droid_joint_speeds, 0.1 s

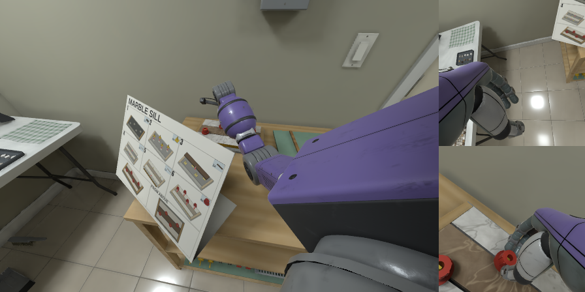R joints 65 31 15 75 -3 -87 28, 562 -549 51, -1 0 -100, 56 -83 -1, 21, tips 14 28 124, 23 65 125, 6 63 125, -10 42 56. L joints 150 28 -80 34 90 -115 -19, 558 293 435, -37 20 -91, -79 44 42, 30, tips 15 -24 125, 23 -69 125, 6 -69 125, -10 -40 66. Torso joints 391. Base. Head -49 41. Camera 155 -63 458, 50 -56 -66, -75 -66 0

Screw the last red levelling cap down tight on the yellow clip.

[-0.13, 0.39, 0.19, -0.25, 1.63, 0.34, -2.05, 0.66, 0.000, -0.024, 0.000, 0.000, 0.022, 0.005, 0.000, 0.027, 0.005, 0.000, -0.005, 0.025, 0.00, 0.01, 0.00, 0.02, 0.00, 0.00, 0.01, 0.69, 0.000, 0.000, 0.000, 0.000, 0.000, 0.000, 0.000, 0.000, 0.000, 0.000, 0.000, 0.000, 0.000, 0.000, 0.000, 0.00, 0.00, 0.00]
